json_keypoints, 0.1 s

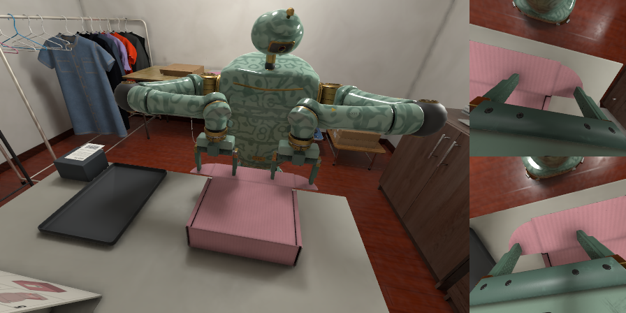R 428 -128 847, 1 1 -100, -1 100 1, 110. L 422 119 852, 0 1 -100, -1 100 1, 110. Base. Camera 981 24 1266, -83 -14 -54, -19 98 4
{"right": {"points": [427.1, -128.8, 967.1, 428.6, -193.0, 846.7, 427.4, -63.1, 847.5]}, "left": {"points": [422.1, 118.5, 972.5, 421.4, 184.0, 852.8, 423.3, 54.4, 852.1]}, "base": [0.0, 0.0, 0.000]}

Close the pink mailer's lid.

{"right": {"points": [425.2, -138.6, 961.3, 425.8, -198.3, 838.6, 424.7, -68.6, 844.2]}, "left": {"points": [422.8, 123.6, 962.8, 422.1, 184.4, 840.7, 423.9, 54.8, 845.1]}}
